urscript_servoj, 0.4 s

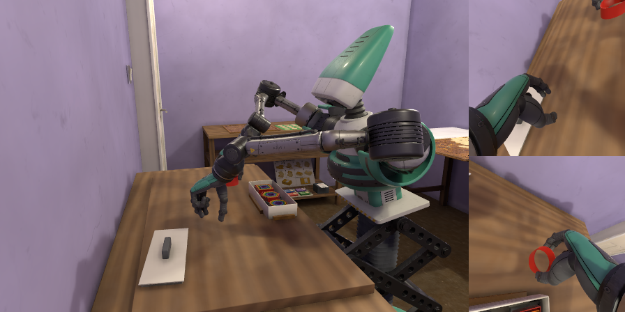R joints 142 42 -118 126 75 -82 105, 494 -129 924, 1 0 -100, 92 -40 1, 57, tips 15 11 124, 24 82 125, 6 83 125, -10 42 56, -22 41 51. L joints 136 50 -124 96 116 -44 -11, 595 163 915, -1 -1 -100, -70 72 0, 44, tips 15 -18 124, 24 -76 126, 6 -77 125, -10 -40 66, -22 -40 60. Torso joints 155. Base. Camera 681 980 1282, -18 -95 -24, -98 19 -3
servoj([2.4771, 0.7374, -2.0599, 2.1906, 1.3004, -1.4250, 1.8314]) # right
rq_move(105) # right
set_thumb([0.015, 0.011, 0.124]) # right
set_index([0.024, 0.082, 0.125]) # right
set_middle([0.006, 0.083, 0.125]) # right
set_ring([-0.010, 0.042, 0.056]) # right
set_little([-0.022, 0.041, 0.051]) # right
servoj([2.3654, 0.8760, -2.1562, 1.6770, 2.0284, -0.7647, -0.1910]) # left
rq_move(139) # left
set_thumb([0.015, -0.018, 0.124]) # left
set_index([0.024, -0.076, 0.126]) # left
set_middle([0.006, -0.077, 0.125]) # left
set_ring([-0.010, -0.040, 0.066]) # left
set_little([-0.022, -0.040, 0.060]) # left
set_torso([0.155])
set_base([0.000, 0.000, 0.0000])

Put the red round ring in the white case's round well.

servoj([2.4666, 0.4773, -1.9478, 2.2100, 1.4742, -1.5849, 2.2098]) # right
rq_move(144) # right
set_thumb([0.015, 0.022, 0.123]) # right
set_index([0.023, 0.075, 0.125]) # right
set_middle([0.006, 0.076, 0.124]) # right
set_little([-0.021, 0.040, 0.051]) # right
servoj([2.3273, 0.7983, -2.1620, 1.5307, 1.8485, -0.7502, 0.1452]) # left
set_little([-0.021, -0.040, 0.060]) # left
set_base([0.000, 0.000, -0.0001])
